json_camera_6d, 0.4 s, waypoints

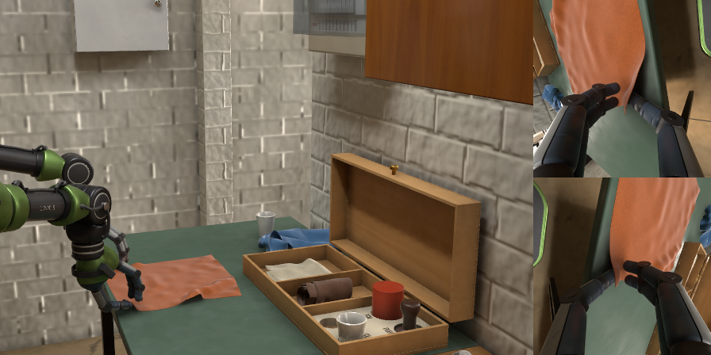R -277 246 1420, 45 64 62, 53 -75 40, 5, tips 0 -12 145, 12 10 146, -12 10 146. L -348 196 1635, 64 76 13, -76 61 20, 6, tips 0 12 145, 12 -11 146, -12 -12 147. Base. Camera 586, 0 -97 -23
{"right": {"position": [-0.277, 0.246, 1.420], "rotation": [-0.723, -0.152, 0.674, 0.527, -0.752, 0.396], "gripper": 0.005, "thumb": [0.000, -0.012, 0.145], "index": [0.012, 0.010, 0.146], "middle": [-0.012, 0.010, 0.146]}, "left": {"position": [-0.348, 0.196, 1.635], "rotation": [-0.067, 0.225, -0.972, -0.764, 0.615, 0.195], "gripper": 0.006, "thumb": [0.000, 0.012, 0.145], "index": [0.012, -0.011, 0.146], "middle": [-0.012, -0.012, 0.147]}, "base": [0.000, 0.000, 0.000]}

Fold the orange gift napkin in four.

{"right": {"position": [-0.300, 0.245, 1.390], "rotation": [-0.671, -0.168, 0.722, 0.597, -0.700, 0.392], "gripper": 0.016, "thumb": [0.000, -0.017, 0.146], "index": [0.012, 0.016, 0.146], "middle": [-0.012, 0.016, 0.147]}, "left": {"position": [-0.382, 0.183, 1.656], "rotation": [0.204, 0.216, -0.955, -0.825, 0.563, -0.049], "gripper": 0.016, "thumb": [0.000, 0.017, 0.146], "index": [0.012, -0.017, 0.147], "middle": [-0.012, -0.016, 0.147]}, "base": [0.000, 0.000, 0.000]}
